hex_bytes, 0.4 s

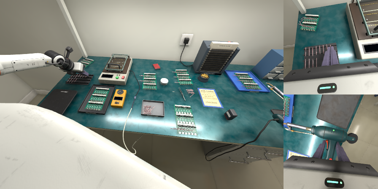R 647 387 207, 8 100 1, 9 0 -100, 44. L -408 477 596, 4 82 57, 100 0 -8, 2. Base. Head 27 50. Camera 517, 0 76 64, 100 0 0

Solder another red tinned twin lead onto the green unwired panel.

7D27F76D87D18976B1B4087487A6EB7B77EF83EFFF800800800800800
